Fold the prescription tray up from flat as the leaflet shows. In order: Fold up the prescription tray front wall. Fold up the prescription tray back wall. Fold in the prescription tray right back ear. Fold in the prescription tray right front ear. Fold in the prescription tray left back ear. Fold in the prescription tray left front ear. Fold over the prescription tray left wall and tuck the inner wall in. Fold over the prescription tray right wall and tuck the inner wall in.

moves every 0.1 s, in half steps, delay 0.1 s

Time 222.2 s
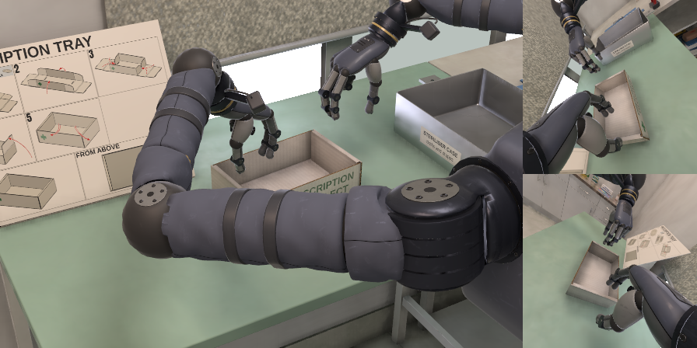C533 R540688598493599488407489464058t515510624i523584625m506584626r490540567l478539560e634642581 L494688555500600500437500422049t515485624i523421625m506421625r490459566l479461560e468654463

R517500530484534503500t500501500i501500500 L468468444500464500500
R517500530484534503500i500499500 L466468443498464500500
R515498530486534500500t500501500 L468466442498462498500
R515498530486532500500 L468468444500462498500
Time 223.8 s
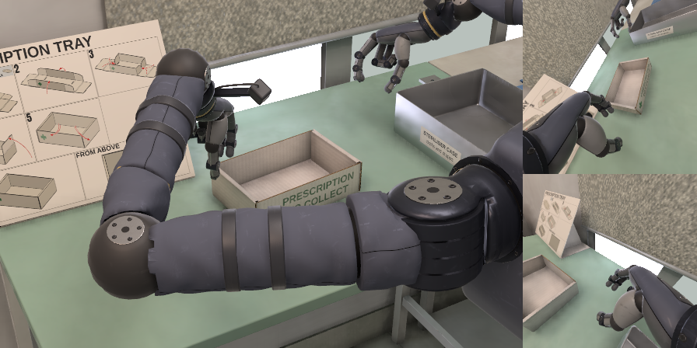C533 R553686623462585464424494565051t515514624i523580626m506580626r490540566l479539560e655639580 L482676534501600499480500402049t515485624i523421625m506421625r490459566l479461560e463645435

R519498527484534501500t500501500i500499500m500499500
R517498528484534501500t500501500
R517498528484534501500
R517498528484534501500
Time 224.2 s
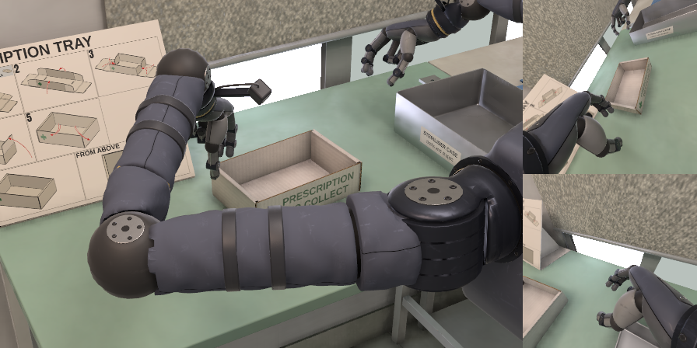C533 R556685629452580465443502582050t515514624i523579626m506580626r490540566l479539560e657636579 L482676534501600499480500402049t515485624i523421625m506421625r490459566l479461560e463645434

R517498528486534500500m500499500
R517498528486532500500i500499500
R516498526484532501500e497472496
R517498528484534501500t500505500i500497500m500497499r500500499l500500499
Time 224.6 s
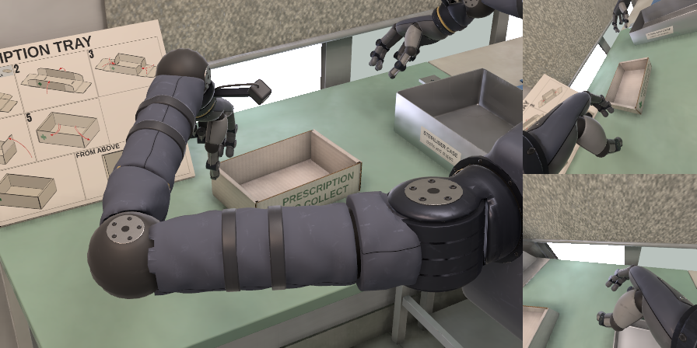C533 R560685635444576469465512593049t515514624i523579626m506579626r490540566l479539560e658632579 L482676534501600499480500402049t515485624i523421625m506421625r490459566l479461560e463645434

R516496526484534501500t500501500i500499500m500499500r501500500l500501500
R516498526484534501500
R514498526486532500500r500500501
R509498517492520499500
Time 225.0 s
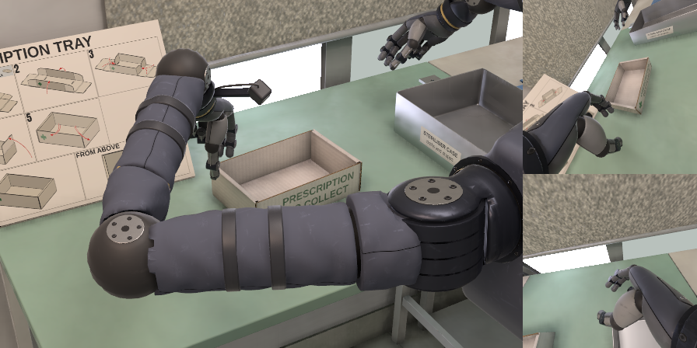C533 R563684641436572475489524597046t515516624i523577626m506578626r491540566l479540560e657627578 L482676534501600499480500402049t515485624i523421625m506421625r490459566l479461560e463645434

Rl500499500
hold
hold
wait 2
R501500496 L498500500
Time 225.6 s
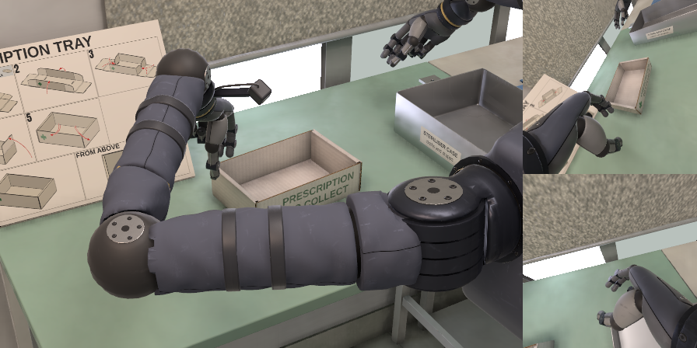C533 R564684643435572477495526596047t515516624i523578626m506578626r490540566l479539560e656625578 L482676534501600499480500402049t515485624i523421625m506421625r490459566l479461560e463645434

R503498495
hold
hold
hold
B500500502
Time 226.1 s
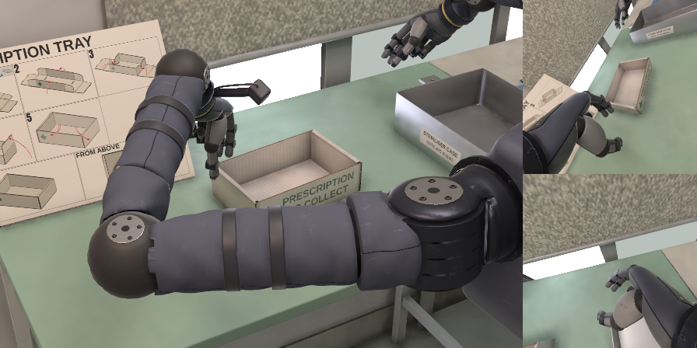C533 R564684642435572477495526596047t515516624i523578626m506578626r490540566l479539560e656625578 L482676534501600499480500402049t515485624i523421625m506421625r490459566l479461560e463645434

B500500510
B500500525
R495500497 L497500496 B500500540
B500500553
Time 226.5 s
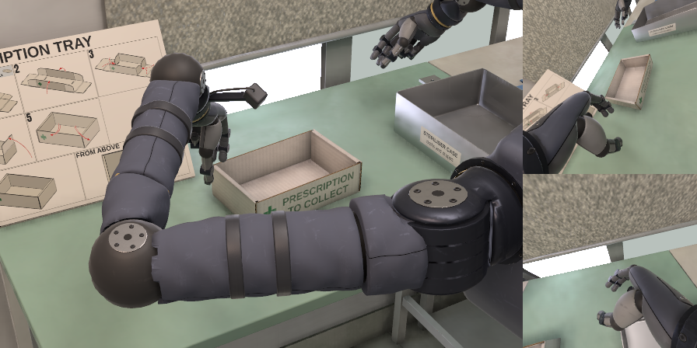C533 R555684640436572474490526596047t515516624i523578626m506578626r490540566l479539560e652625580 L478676529501600499485499401049t515485624i523421625m506421625r490459566l479461560e464645430

B500500563
R498498498 B500500570
R498498498 L500498498 B500500572
B500500571
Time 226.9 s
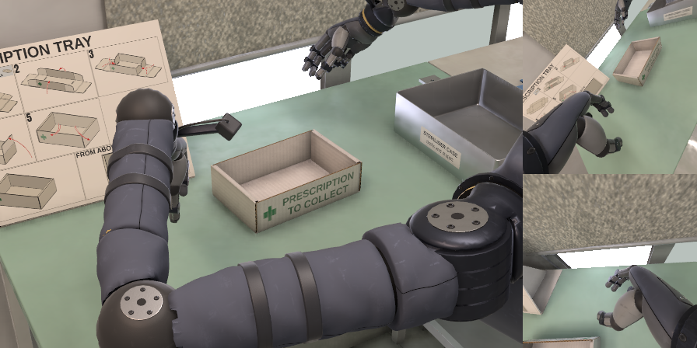C533 R520684627442572462472526592047t515516624i523578626m506578626r490540566l479539560e629625587 L466676503501600500504500400049t515485624i523421625m506421625r490459566l479461560e470645405

R500500500 B500500568
B500500560
B500500549
R504500501 L502500502 B500500536
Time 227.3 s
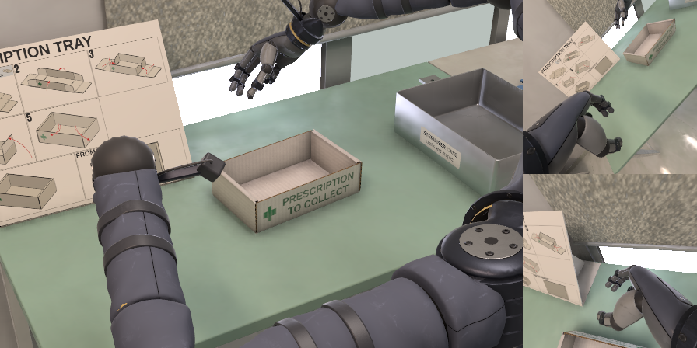C533 R487684607451572452455526585047t515516624i523578626m506578626r490540566l479539560e601625589 L458676475501600500523500403049t515485624i523421625m506421625r490459566l479461560e483645379

R505500503 L503500504 B500500521
R505500505
L501500506
hold
